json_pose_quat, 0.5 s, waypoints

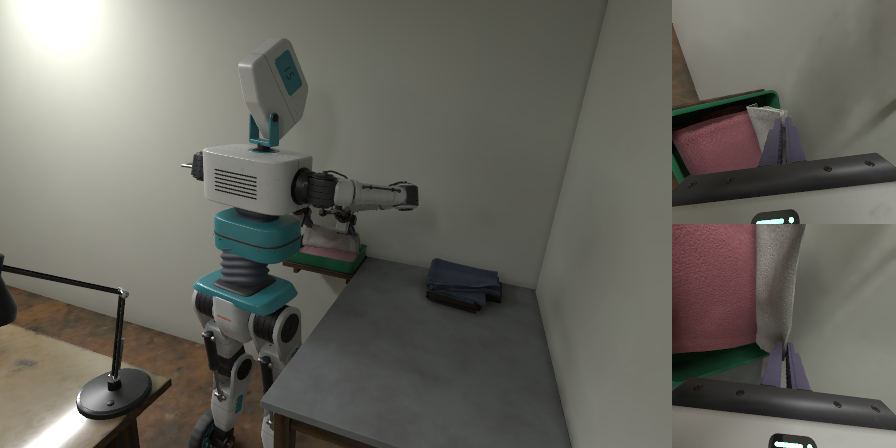R 555 -105 140, 75 13 -64, 63 11 77, 8. L 522 95 138, 75 13 -65, 64 11 76, 6. Base. Camera -978 -839 751, 84 44 -32, 49 -87 6
{"right": {"position": [0.555, -0.105, 0.140], "rotation": [0.272, 0.586, 0.692, 0.323], "gripper": 0.008}, "left": {"position": [0.522, 0.095, 0.138], "rotation": [0.272, 0.586, 0.693, 0.321], "gripper": 0.006}, "base": [0.000, 0.000, 0.000]}

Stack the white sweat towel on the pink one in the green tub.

{"right": {"position": [0.502, -0.113, 0.099], "rotation": [0.204, 0.613, 0.725, 0.241], "gripper": 0.006}, "left": {"position": [0.468, 0.086, 0.098], "rotation": [0.202, 0.614, 0.726, 0.236]}}
